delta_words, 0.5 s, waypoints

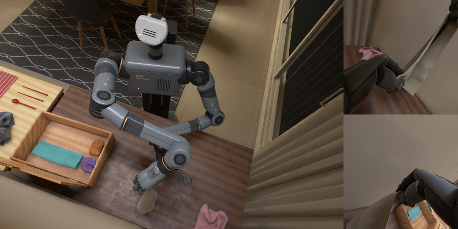R -43 882 118, -27 95 -16, -82 -31 -47, 0, tips 16 43 122, 24 55 124, 6 55 124, -13 49 121. L -19 1087 193, -60 47 -65, -73 0 68, 0, tips 17 -42 121, 24 -57 124, 6 -57 124, -13 -54 121. Base. Camera 2074, 7 89 45, 100 -8 0

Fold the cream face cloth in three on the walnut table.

R right 0t504525487i499482492m500491495r500500500 L right 0t503476489i499518493m500509497r500502500 B500500500
